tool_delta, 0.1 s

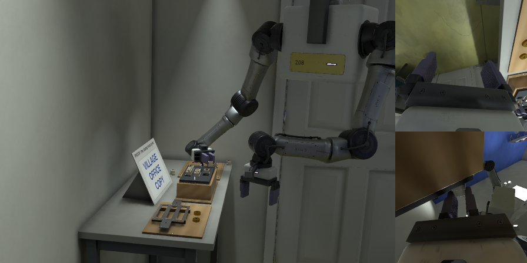R 70 501 1907, 38 0 -93, 93 0 38, 19. L 212 474 1352, 0 100 0, -79 0 62, 94. Base. Camera 612, 1 19 98, 100 -3 0

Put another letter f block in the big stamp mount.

R503500500500500500481 L500500500 B500500500
